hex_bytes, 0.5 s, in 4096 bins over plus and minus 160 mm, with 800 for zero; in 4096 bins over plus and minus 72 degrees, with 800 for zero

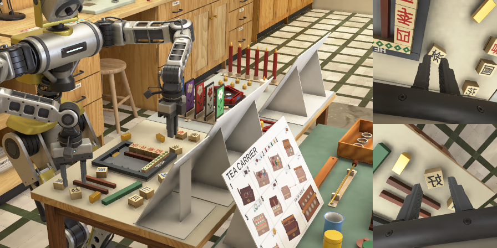R -329 822 1459, 0 100 0, -94 0 -33, 43. L -48 802 1751, 0 100 -1, 48 1 88, 15. Base. Camera 879, 0 40 92, 100 0 0

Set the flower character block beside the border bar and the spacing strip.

8008008008008008009BD3DDC9B87F7FC8007D9DCF800800800
